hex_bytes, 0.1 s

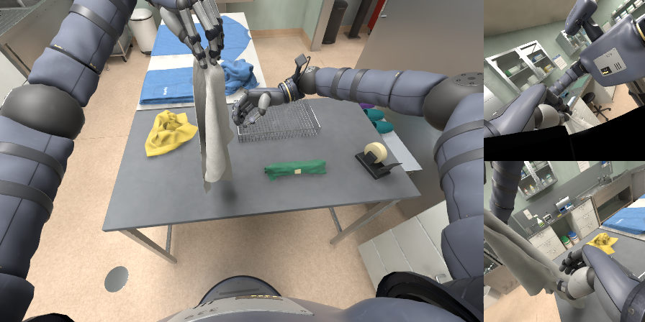R 0 396 421, -53 42 -73, -81 0 59, 15, tips 16 33 123, 21 62 124, 4 64 124, -12 66 121, -28 68 109. L -66 189 357, 41 83 -39, -60 56 57, 0, tips 11 -44 124, 22 -49 125, 3 -52 126, -13 -47 122, -27 -49 110. Base. Head -6 54. Camera 1531, 0 81 58, 100 0 0

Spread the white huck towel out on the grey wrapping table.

8088028448088007FCC4D800800800800800800800800800800800800800800800800800800800800800FEE800800800800800800800800800800800800800800800800800800800800
